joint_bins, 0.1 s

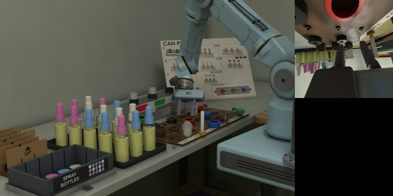R joints 3 48 -13 106 21 71 -4, 499 -12 846, -27 51 -82, -88 -47 0, 37. Torso joints 517. Base. Camera -595 1309 1298, 67 -71 -22, -73 -69 -2

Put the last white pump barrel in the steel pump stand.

134 137 136 116 110 149 117 130 128 128 128 128
